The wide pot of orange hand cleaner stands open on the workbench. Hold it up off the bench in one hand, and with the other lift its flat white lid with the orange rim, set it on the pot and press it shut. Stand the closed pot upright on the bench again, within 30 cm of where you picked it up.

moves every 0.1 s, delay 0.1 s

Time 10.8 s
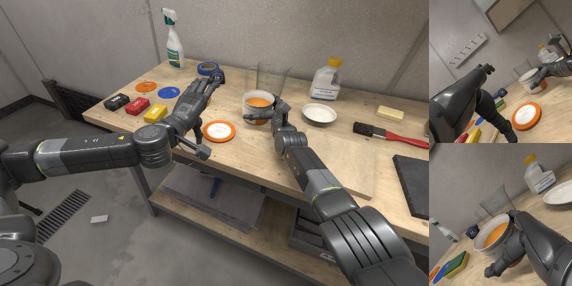C543 R538606411435522572572490568096t515476617i521617617m504618619r487619615l472612597e556586283 L495588375534567566470574440096t515536607i521370607m504370608r487369604l469375583e394572312

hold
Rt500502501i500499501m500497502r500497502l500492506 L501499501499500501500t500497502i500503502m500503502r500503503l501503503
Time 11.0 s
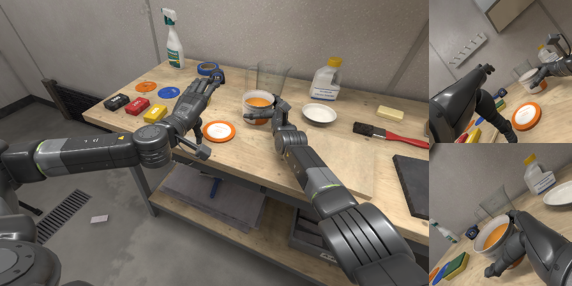C543 R538606411435522573573490568096t515476617i521617617m504618619r487619615l472612597e556584284 L495588375534567566470574440096t515536607i521370607m504370608r487369604l469375583e393572312

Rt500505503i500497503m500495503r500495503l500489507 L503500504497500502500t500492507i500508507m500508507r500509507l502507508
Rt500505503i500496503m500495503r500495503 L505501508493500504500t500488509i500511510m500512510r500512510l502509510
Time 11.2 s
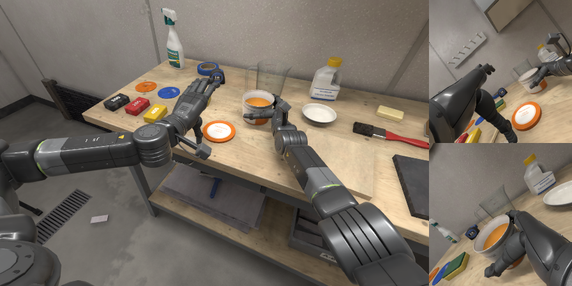C543 R538606411435522573573490568096t515477617i521617617m504616620r487617616l472608600e555584284 L495588376533568565469573439096t515535608i521372608m504371609r487371606l470377585e394572312

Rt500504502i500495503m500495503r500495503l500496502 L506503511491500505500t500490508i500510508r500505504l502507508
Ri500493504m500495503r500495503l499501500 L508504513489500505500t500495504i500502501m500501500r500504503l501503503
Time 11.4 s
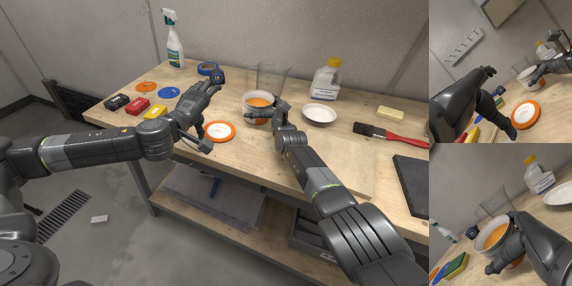C543 R538606411435522573573490568096t515481619i521614620m504613622r487614618l472601603e555584284 L496589378531573561467569435096t515527614i521379615m504379616r487379613l471382592e395572314

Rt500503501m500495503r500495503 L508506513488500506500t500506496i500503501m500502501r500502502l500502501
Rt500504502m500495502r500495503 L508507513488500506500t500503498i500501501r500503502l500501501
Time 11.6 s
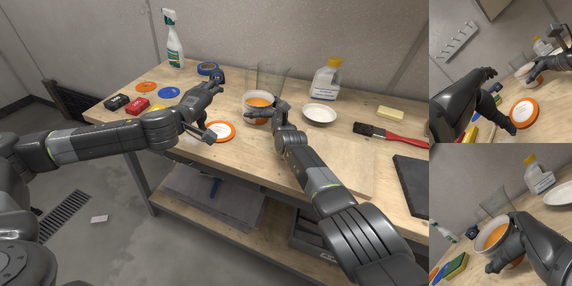C543 R538606411435522573573490568096t515482620i521612621m504610623r488611619l472602603e555584284 L497590380529577557465564431096t515524616i521382616m504381617r487379613l472385594e397572316

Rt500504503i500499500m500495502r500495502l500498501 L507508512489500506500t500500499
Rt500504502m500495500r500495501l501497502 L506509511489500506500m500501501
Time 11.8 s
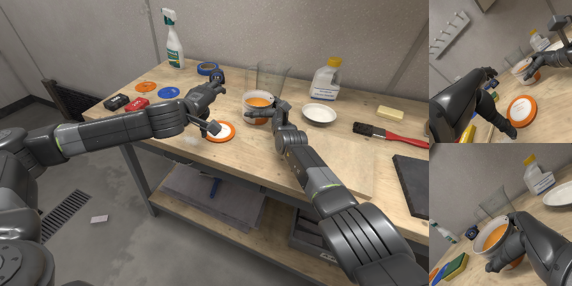C543 R538606411435522573573490568096t515484621i521610622m504607625r488608621l472603603e555584283 L499593383524584548462554425096t515528614i521382617m504382618r487381615l472385594e400572319

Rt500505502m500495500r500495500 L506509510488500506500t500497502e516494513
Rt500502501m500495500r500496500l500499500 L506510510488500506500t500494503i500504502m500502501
